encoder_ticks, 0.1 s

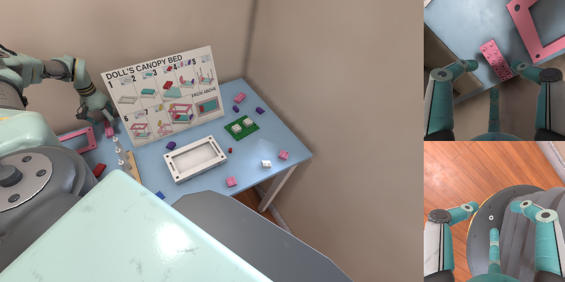R joints -9 14 -50 30 -142 49 94, -93 -237 426, -54 12 -84, 23 97 -1, 60, tips 0 -38 147, 33 19 147, -33 19 147. L joints 82 82 -124 58 -83 64 99, 299 721 843, 0 0 -100, -84 54 0, 63, tips 0 39 146, 34 -19 147, -34 -20 147. Torso joints 434. Base. Head 34 54. Camera 83 44 1460, 49 33 -81, 56 -83 0
1947,2211,1481,2387,434,2609,3118,60,0,-38,147,33,19,147,-33,19,147,2981,2984,640,2713,1102,2776,3173,63,0,39,146,34,-19,147,-34,-20,147,434,0,0,2048,2435,2661

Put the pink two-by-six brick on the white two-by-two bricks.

1946,2211,1481,2387,434,2609,3118,60,0,-38,147,33,19,147,-33,19,147,2971,2979,639,2707,1114,2768,3171,63,0,39,146,34,-20,147,-34,-20,147,434,0,0,2048,2435,2661
